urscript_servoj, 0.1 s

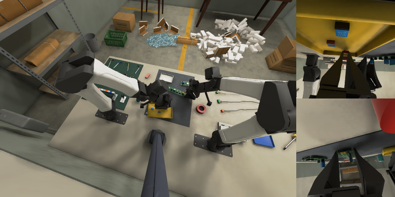R joints 19 1 134 19 52 -53, 332 -127 835, 12 69 -72, -99 17 0, 39. L joints 63 -9 146 -3 79 -18, 194 -6 844, 14 -71 -69, 99 12 8, 11. Camera -97 19 1448, 47 14 -87, 28 -96 0
servoj([0.3266, 0.0250, 2.3451, 0.3382, 0.9090, -0.9246]) # right
rq_move(123) # right
servoj([1.0987, -0.1490, 2.5505, -0.0459, 1.3743, -0.3101]) # left
rq_move(218) # left

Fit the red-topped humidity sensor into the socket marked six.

servoj([0.3013, 0.0979, 2.2544, 0.4504, 0.8627, -1.0721]) # right
rq_move(157) # right
servoj([1.1605, -0.1526, 2.4300, 0.1333, 1.4915, -0.4470]) # left
rq_move(252) # left
